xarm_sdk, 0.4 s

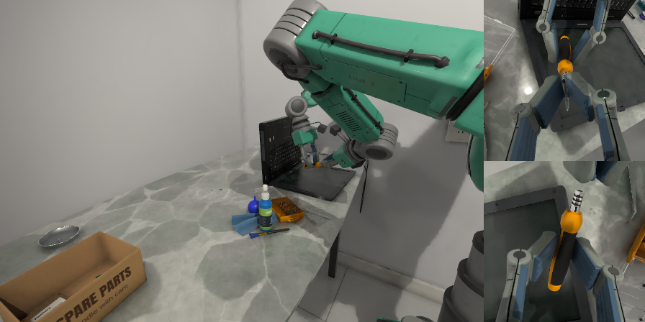R 504 -63 128, -36 -1 -93, 30 95 -12, 16. L 444 -38 156, 79 -35 -50, -9 -88 47, 5. Base. Camera 109 681 416, 68 -66 -31, -70 -71 -5
right.set_servo_cartesian([504.2, -63.2, 127.7, -172.5, -19.9, 160.0])
right.set_gripper_position(118)
left.set_servo_cartesian([443.6, -37.6, 155.7, 136.8, -46.3, 28.2])
left.set_gripper_position(35)
base.move(0.0, 0.0, 0.0)

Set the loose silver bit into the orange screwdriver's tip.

right.set_servo_cartesian([504.2, -63.1, 127.8, -172.5, -19.9, 160.0])
right.set_gripper_position(0)
left.set_servo_cartesian([448.7, -39.9, 152.8, 137.0, -46.0, 27.7])
left.set_gripper_position(36)
base.move(-0.1, 0.0, 0.0)
